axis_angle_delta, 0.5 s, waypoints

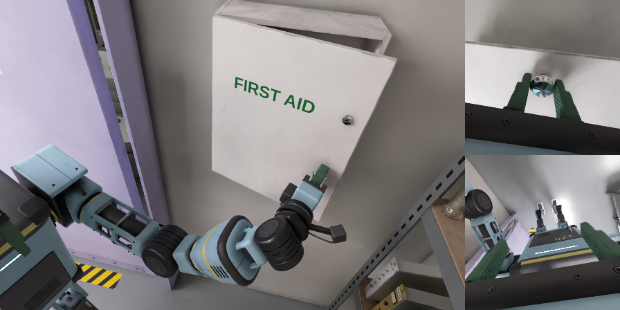R 299 15 1476, 0 0 -100, 0 -100 0, 110. L 610 522 1384, 9 100 -1, -11 0 -99, 34. Camera 618 48 1823, -33 66 -68, 87 49 6

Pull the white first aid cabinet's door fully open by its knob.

right position: 0.0 -0.1 0.0
left position: -3.0 -10.2 0.0; rotation: 0.78 0.25 -0.58 3.3; gripper: 0.0
